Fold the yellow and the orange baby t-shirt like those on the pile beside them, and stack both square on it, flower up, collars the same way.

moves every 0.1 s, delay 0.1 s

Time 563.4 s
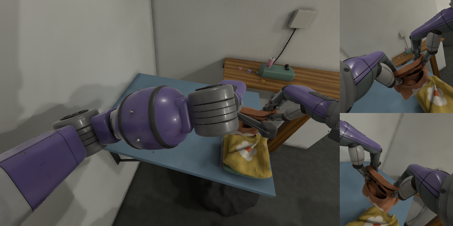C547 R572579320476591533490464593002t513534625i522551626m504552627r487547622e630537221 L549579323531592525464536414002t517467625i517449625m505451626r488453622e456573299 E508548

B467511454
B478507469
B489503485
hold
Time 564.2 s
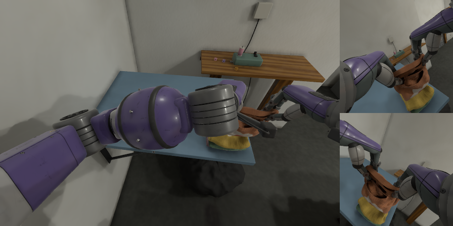C547 R572579320476591533490464593002t512534625i522551626m504552627r487547622e630537221 L549579323531592525464536414002t517467625i517449625m505451626r488453622e456573299 E508548

hold
hold
hold
hold
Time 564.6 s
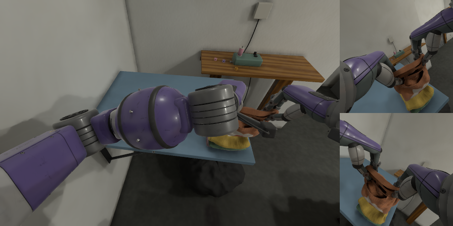C547 R572579320476591533490464593002t512534625i522551626m504552627r487547622e630537221 L549579323531592525464536414002t517467625i517449625m505451626r488453622e456573299 E508548

hold
hold
R500500500499500500500 L500500500499500500500
R499500499497500500500 L499500499497500500500
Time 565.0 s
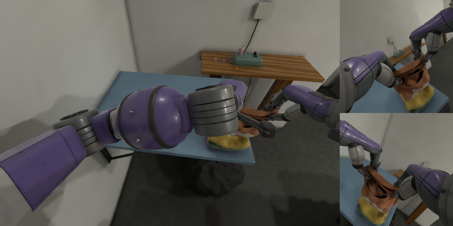C547 R572579320476591532490464593002t512534625i522551626m504552627r487547622e630538221 L549579323531592525464535414002t517467625i517449625m505451626r488453622e456573299 E508548

R499500499496500500500 L499500499496500501500
R499500499496500501500 L498500499496501501500
R499501499495500501500 L498501499495501501500
R499502498494500501500 L498502499494500501500
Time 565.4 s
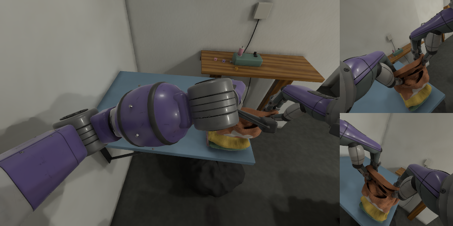C547 R571580319475593526490470595002t512534625i522551626m504552627r487547622e630538222 L549580322530593518463529412002t517467625i517449625m505451626r488453622e456573299 E508548

R499502498493500500500 L499503499494500501500
R499503499493499500500 L499502499494501501500
R498503499494499500500 L498503499493501501500
R498504499494500501500 L498504499493500501500
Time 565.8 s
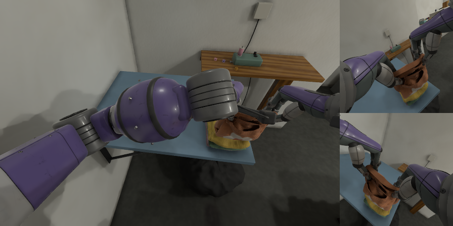C547 R571581318474595517489479597002t512534625i522550626m504552627r487547622e630539225 L548581321529595509462521410002t517467625i517450625m505452626r488453622e456573299 E508548

R499506499493500500500 L499506499494500501500
R499508499494500500500 L500508499494500502500
R499509499494500499500 L500510500495500502500
R500510499495500499500 L499510500495500502500
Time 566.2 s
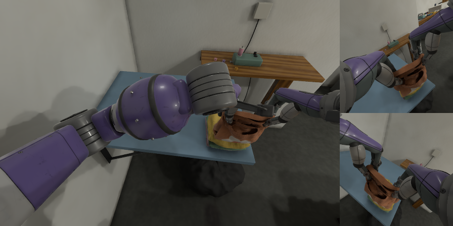C547 R570584318475596509489488599002t512534625i522550626m504552627r487547622e630541228 L548584321527596501462512408002t517467625i517450625m505452626r488453622e457574299 E508548

R500509500496500499500 L499509500496500502500
R500508500497500500500 L500508500497500502500
R500505500498500500500
hold
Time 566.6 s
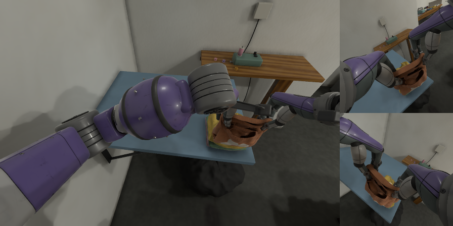C547 R570587317475597504489493599002t512534625i522550626m504552627r487547622e629542230 L548587320525597497461507408002t517468625i517450625m505452626r488453622e457574298 E508548

hold
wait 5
R501501503 L500501504499500500500
R501503507499500500500 L500503507
R501504509499500501500 L501504510499500499500
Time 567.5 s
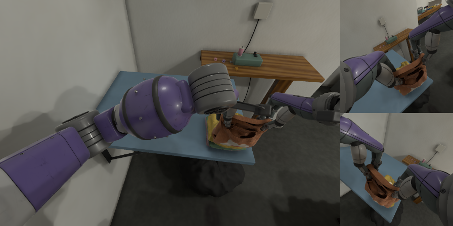C547 R571588318475597504489493599002t512534625i522550626m504552627r487547622e629543231 L548588321525597496461506408002t517468625i517450625m505452626r488453622e457574298 E508548

R501504511499500501500 L501504511499500499500
R502504512499500501500 L501504512498500499500e498497502
R502505513498500500500 L501504513
R502505515498500500500 L502505515498500501500
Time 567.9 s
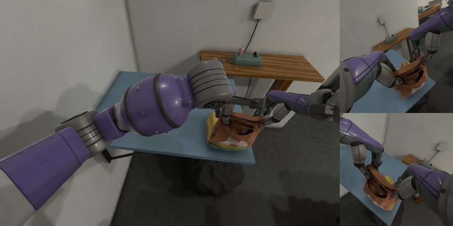C547 R571589323474596502489495599002t512534625i522550626m504552627r487547622e628546235 L548589326526596494461505408002t517468625i517450625m505452626r488453622e456574299 E508548

R502505516498500500500 L502505516498500501500
R503505517498500500500 L502505517498500501500
R502505518497500500500 L502505518498500501500
R502506518497500499500 L502506518497500501500
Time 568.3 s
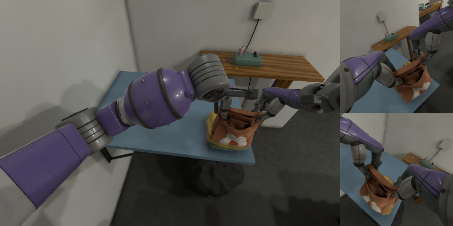C547 R572591329474596499489498599002t512534625i522550626m504552627r487547622e625549242 L549591332524597492461502408002t517468625i517450625m505452626r488453622e458572299 E508548

R502508518497500499500 L503508518497500501500
R503510517 L502510517498500501500
R503510516498500500500 L502510516498500501500
R502511515497500500500 L502510516498500501500
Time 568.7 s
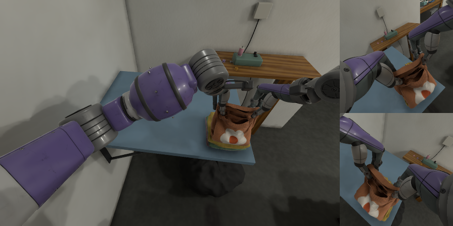C547 R573595337474597495489502599002t512534625i522550626m504552627r487547622e622552249 L550595340523597488461497408002t517468625i517450625m505452626r488453622e461571300 E508548

R502511515497501499500e492503516 L502511515498500501500
R502511514498501499500e493502513 L501512513498500501500
R502512512 L501512512
R501512510499500500500 L501512511499500500500
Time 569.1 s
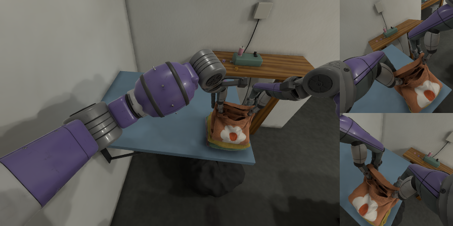C547 R573600343475596491490506599002t512534625i522550626m504552627r487547622e619554254 L551600345521596484461494408002t517468625i517450625m505452626r488453622e464570300 E508548

R501512509 L501512510499500500500
R501511508499500500500 L501511508499499500500
R501511507 L501510507
R501509506499500499500 L501509506499500501500
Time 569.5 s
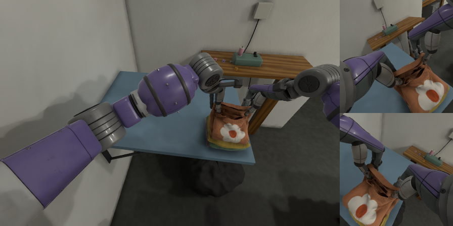C547 R574605346475596490490508599002t512534625i522550626m504552627r487547622e616556257 L551604349521596483462492408002t517468625i517450625m505452626r488453622e466570300 E508548

R501507504 L500507504
R500504503499500500500 L500504503
R500502501 L500502501
hold
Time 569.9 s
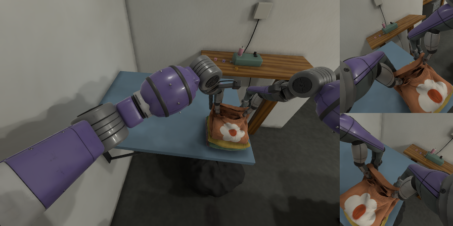C547 R574607348475596489489509599002t512534625i522550626m504552627r487547622e615557259 L551607351520596482461491408002t517468625i517450625m505452626r488453622e467570300 E508548

hold
hold
hold
R500502501 L500502502
R501505503 L500504503
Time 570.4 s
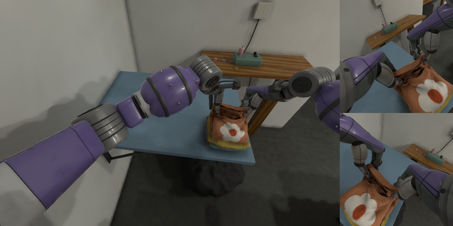C547 R574607348475596489490509599002t512534625i522550626m504552627r487547622e615557259 L551607351520596482462491408002t517468625i517450625m505452626r488453622e467570300 E508548

R501507504 L501505504499500500500
R501508505499500500500 L501506505
R501509505 L501508506
R501510505 L501509506
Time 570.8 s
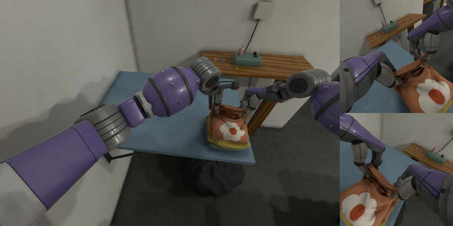C547 R574611350475596488489510599002t512534625i522550626m504552627r487547622e613558261 L552610353520596481461490408002t517468625i517450625m505452626r488453622e469570300 E508548

R502511505499500499500 L501509505499500501500
R501511505 L501509505
R501510505499500500500 L501509505499500500500
R501509504499500500500 L501509504499500500500
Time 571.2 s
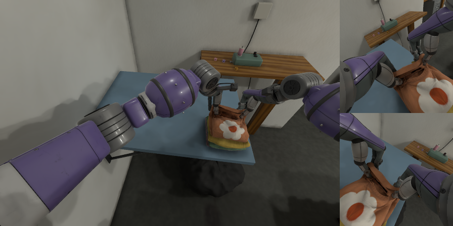C547 R575615352475596486489511599002t512534625i522550626m504552627r487547622e611560263 L552614355520596480462489408002t517468625i517450625m505452626r488453622e471570299 E508548

R501507504 L501507503
R501506503 L501505502
L500503501
hold
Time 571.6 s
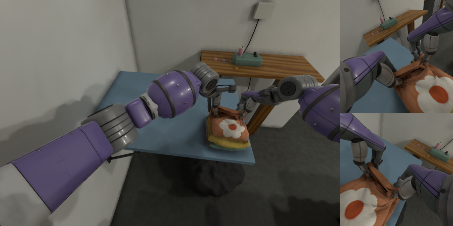C547 R575617353475596486490512599002t512534625i522550626m504552627r487547622e610561264 L552616356520596479461488408002t517468625i517450625m505452626r488453622e473570299 E508548

hold
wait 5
R500500501t505525491i498487494m501492495r500501500 L500500502t501476491i503514494m500505497r499499500
R501500503t504513496i499499499m500501498r499509501 L501499503t500487495i503504498m499495499r499490501
R501499504501499500500t503496499i499514500m500517500r499517501 L501499504501500500500t499503499i504487501m499483501r499483501
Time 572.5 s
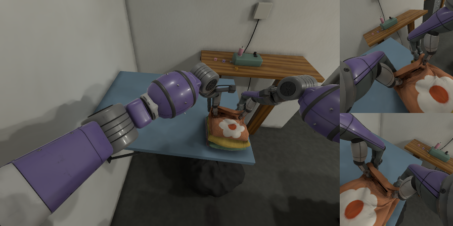C547 R575617353475596486490512599003t512534625i523551626m504553627r487549622e609561264 L553616357520596480461488408003t517468625i517450625m504451625r487451622e473570299 E508548

R500499504502500500500t503487500i499520501m500518499r499526501 L500499504502500499500t498511499i503482500m500479501r499474502
R499499504502500500500t502484500i499521499m501518498r501518500 L500499504502500499500t498514500i503479500m500484499r501483500
R499499504502500500500t501485500i499513499m500509499r501509499 L501499504i501485499m500489499
R500499504t500490499i499504499m500503500r501502499 L501498504501500500500t500504500i501493500m500495500r501498498
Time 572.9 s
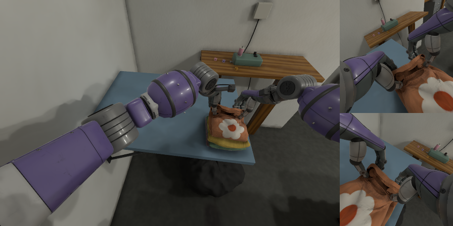C547 R575617355475596488489509599037t515521624i521574626m504573625r487573622e609561265 L553615358520596482461491408035t515479624i521428626m504430625r487428623e473569299 E508548

R501499504502500500500t500497500i500499500 L501498503502500499500i500499499r500499499
R501499504502500501500t500502500m500499500 L501499503i500501500
R500499504r500498500 L501499504501500499500t500499500
R500499503501500500500t500508499i500497499m500498499r500494500 L501498504502500499500
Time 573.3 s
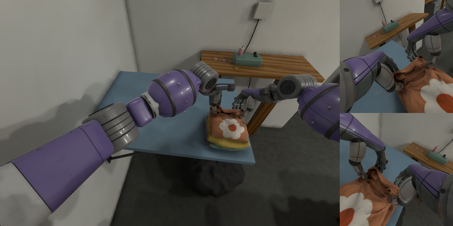C547 R575616357475596490489507599038t515519624i521573626m504573626r488573622e608561265 L553615360521596484461493408037t515480624i521427625m504427626r487427622e474569299 E508548

R500499504502500500500t500511498i500495499m500496499 L500499504
R501499504503500500500 L500500504502500499500
R501500505503500500500t500496501i500502501m500502501r500505500 L501499505502500499500
R501500506503500500500i500504501m500503501 L501500506503500499500
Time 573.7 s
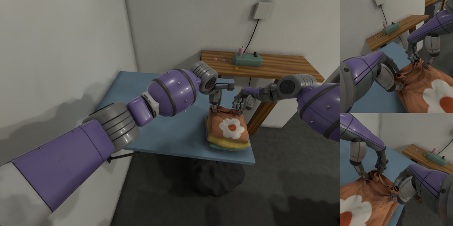C547 R576616359475597494489504599026t515528623i521569625m504570625r488568622e608562265 L553614362523596486461496408037t515479624i521427625m504427626r487427622e474569299 E508548

R501500507503500501500 L501500507504500499500
R501499509504500501500m500501500 L501500508504500498500e499498502
R501500510505500500500 L501500509504500498500
R501500510506500500500 L500500511505500498500
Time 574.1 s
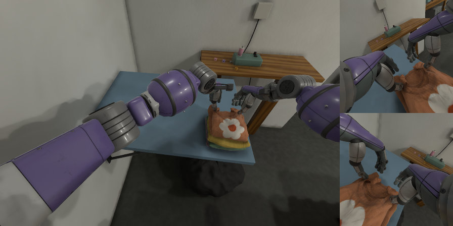C547 R576616363474597499489498599037t515521624i521572626m504573626r488573622e607563266 L554614365525597491461502408037t515479624i521427625m504427626r487427622e473568300 E508548

R502500510506500500500 L501499512506500498500
R502500512506500501500 L502500512506500498500
R502501513506500501500 L502500512505500498500
R502501513506500501500 L501500513505500497500
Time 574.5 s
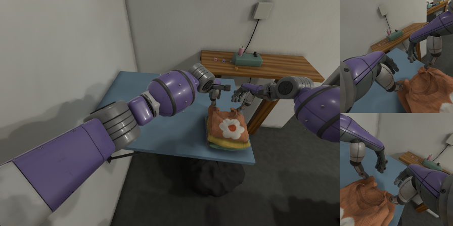C547 R577616368473596507489489599037t515521624i521572626m504573626r488573622e605564267 L555614370527596499461510408037t515479624i521427625m504427626r487427622e475568300 E508548

R502500512505500500500 L501499512505500497500e502496502
R501499510505500500500 L501500510505500498500e501495503
R501498509505500500500 L501498509504500499500e500494503
R502496506504501501500e500498502 L501497507503499499500e500495503
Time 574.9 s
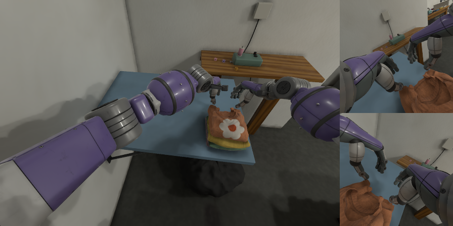C547 R577616372473595514489482598037t515521624i521572626m504573626r488573622e603565269 L555614375530595505461517409037t515479624i521427625m504427626r487427622e475566300 E508548

R501493506 L501493506503499499500e499494503
R501490505502500500500 L500491504503500499500e497494503
R500492503502499500500 L500491503e496495503
R500491502502500500500 L500491502501500499500e497496503
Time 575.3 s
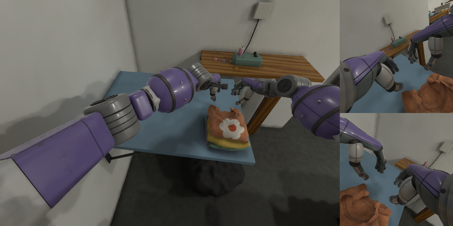C547 R578612374472594517489479597037t515521624i521572626m504573626r488573622e603564270 L555611377532594509462521410037t515479624i521427625m504427626r487427622e475564302 E508548

R500493501 L500493502501500499500
R500494501501500500500 L500495501
hold
hold
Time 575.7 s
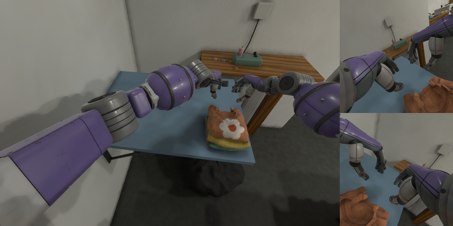C547 R578610375472594519489478597037t515521624i521572626m504573626r488573622e604563269 L555609378532594510462522410037t515479624i521427625m504427626r487427622e474563302 E508548

R500497499499500500500t500498500i500502500m500502500r500502500 L500497498499500500500t500503500i500497500m500497499r500497500
R499493497498500501500t500493500i500508500m500508500r500508500 L501493496498500500500t500508500i500492500m500492499r500492500
R498490496497500501500t500493500 L501490495497499500500i500493500m500493500
R497489494496499501500 L501490494496499500500
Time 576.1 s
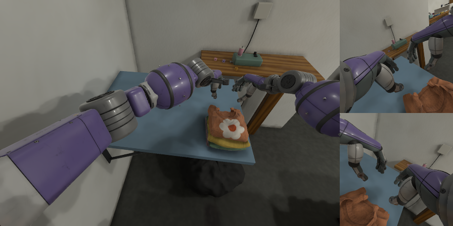C547 R577608374471594516489480597048t515516624i521579626m504579626r487580622e605562269 L556606376532594508463520409049t515485624i521421625m504421625r487420622e473562303 E508548

R497489493495499501500 L500490493495499500500
R497489492495499502500 L501490491494499500500
R496490491495499502500 L500491490494499500500
R496492490495499501500 L500493489494500500500
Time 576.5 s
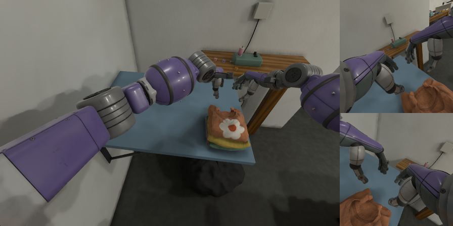C547 R576603370469595509489486598052t515514624i521580626m504581626r487581622e607559269 L556602373532595501464513408052t515487624i521420625m504420625r487419621e472561303 E508548

R496495488494499501500 L499496487494500501500
R497497486494500500500 L499498485495500502500
R497498484494500500500 L499499483495500502500
R497499482494500499500 L498499482495500502500
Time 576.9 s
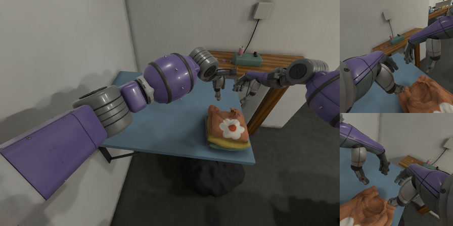C547 R574602364469595501488495599052t515514624i521580626m504581626r487581622e609558267 L555601366531595494464505407052t515487624i521420625m504420625r487419621e470561304 E508548

R498499482495500499500 L497499483495500502500
R498499484495500500500 L498499485495500502500
R499500486495500500500 L499500487495500502500
R499501489496500500500 L499501489496500501500
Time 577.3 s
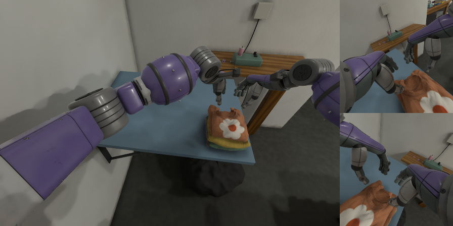C547 R574601357469595495488502599052t515514624i521580626m504581626r487581622e612557264 L555601360528595487464498407052t515487624i521420625m504420625r487419621e468562304 E508548

R499505491496500500500 L499505491497500501500
R499508493497499500500 L499508493497500501500e498500500
R499509495498499500500 L499509495
R500508496498500499500 L499508497498500501500
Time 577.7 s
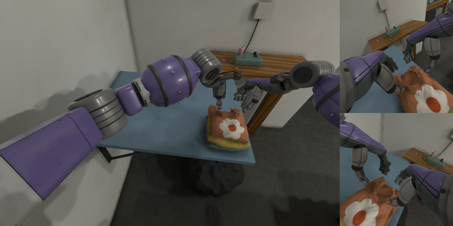C547 R573604354470595491488506599052t515514624i521580626m504581626r487581622e612557263 L554603356527595484464494407052t515487624i521420625m504420625r487419621e467563304 E508548

R499505497
hold
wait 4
R500500501
hold
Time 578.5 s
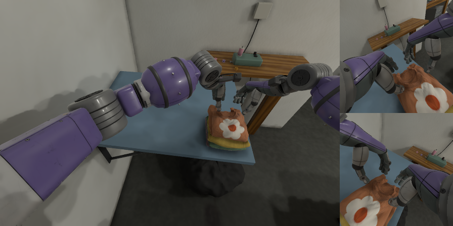C547 R573605353470595489488507599052t515514624i521580626m504581626r487581622e612558263 L554605356526595482464493407052t515487624i521420625m504420625r487419621e467563303 E508548

hold
hold
R500500500502500500500 L500500499502500499500
R500500500503500500500 L500501499504500499500
R500501499504500500500 L499502499505500500500
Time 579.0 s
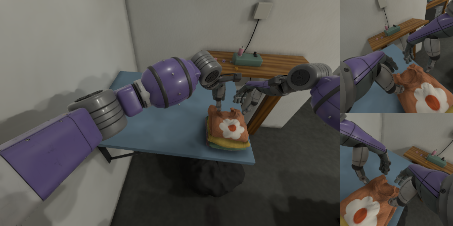C547 R573605353470595491488506599052t515514624i521580626m504581626r487581622e613558262 L554605356527595484464495407052t515487624i521420625m504420625r487419621e466564303 E508548

R500501499506500499500 L500502499505500500500
R500503498507500499500 L500502499506500499500
R500504498507500499500 L500503498507500499500
R500505498507500499500e506501491 L500505498508500499500
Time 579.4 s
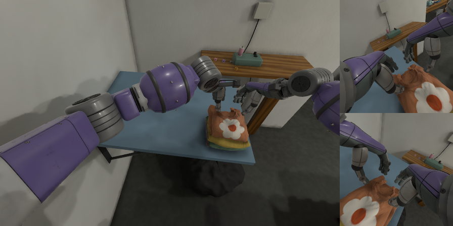C547 R573606353471596499488497599052t515514624i521580626m504581626r487581622e615559258 L554605356528596492464503407052t515487624i521420625m504420625r487419621e464566302 E508548

R500506499507500499500e505501491 L500507499507500499500
R500507499508500499500 L500507499507500499500
R500507499508500500500 L500507499507500498500
R500510498507500501500 L500510498507500498500
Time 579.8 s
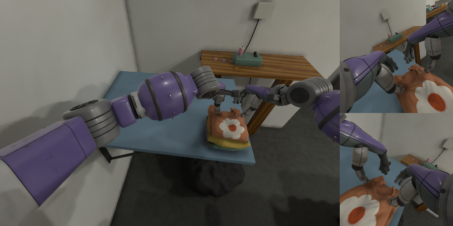C547 R573609353473596509488487598052t515514624i521580626m504581626r487581622e616560254 L554608355529596502464513407052t515487624i521420625m504420625r487419621e462570301 E508548

R501511499506500501500 L499511499506500498500
R500512499505500500500 L500512499505500498500
R500510499504500500500 L500510500504500498500
R500506501 L500506501502500499500
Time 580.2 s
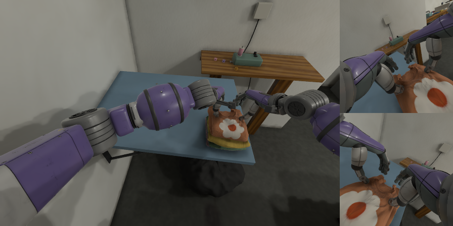C547 R573613353472594517488479597052t515514624i521580626m504581626r487581622e617563252 L554612355532594510465521409052t515487624i521420625m504420625r487419621e460574298 E508548

R500503503 L500502503
R500501505 L501501504
R501501505 L501501505
R501501505 L501501505
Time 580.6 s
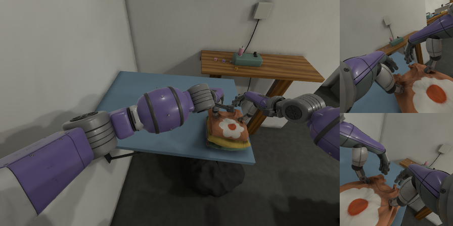C547 R573614354472594518488478597052t515514624i521580626m504581626r487581622e616563253 L554613356532594511465522409052t515487624i521420625m504420625r487419621e461574298 E508548

R501501506 L500501506
R501501506 L500501507
R500501507 L501501507
R501502507 L501501506
